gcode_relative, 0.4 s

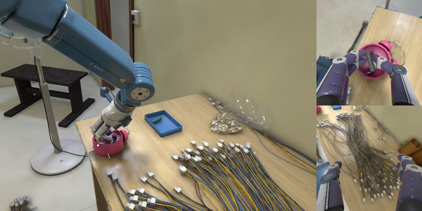R 609 -292 264, 48 56 -68, 84 -52 17, 126, tips 0 -75 146, 12 74 147, -12 74 147. L 506 506 56, -26 46 -85, 93 34 -11, 12, tips 0 15 146, 12 -14 147, -12 -15 147. Camera 365 -32 458, 45 75 -48, 87 -49 5

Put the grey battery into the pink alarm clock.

T2 G91 G1 X0.9 Y-0.4 Z14.4 A-2.7 B-2.2 C1.9 S17.6
T2 M100 (thumb) 0.0 2.9 0.0
T2 M100 (index) 0.0 -2.7 0.1
T2 M100 (middle) 0.0 -1.9 0.0
